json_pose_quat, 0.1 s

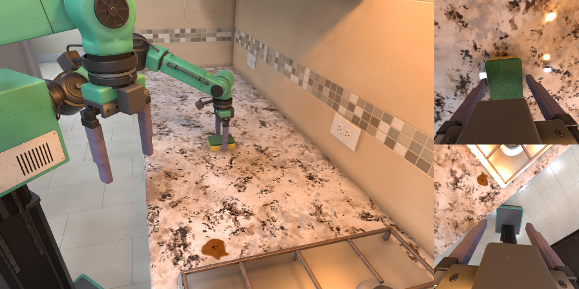R 413 70 296, 0 0 -100, 0 -100 0, 80. L 288 605 25, 0 0 -100, 72 -69 0, 80. Camera 727 -180 562, -43 74 -52, 86 51 2
{"right": {"position": [0.413, 0.070, 0.296], "rotation": [0.001, 1.000, 0.000, -0.001], "gripper": 0.080}, "left": {"position": [0.288, 0.605, 0.025], "rotation": [0.002, 0.919, 0.394, 0.000], "gripper": 0.080}}

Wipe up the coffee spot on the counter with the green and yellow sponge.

{"left": {"position": [0.288, 0.605, 0.022], "rotation": [0.001, 0.919, 0.393, 0.001]}}
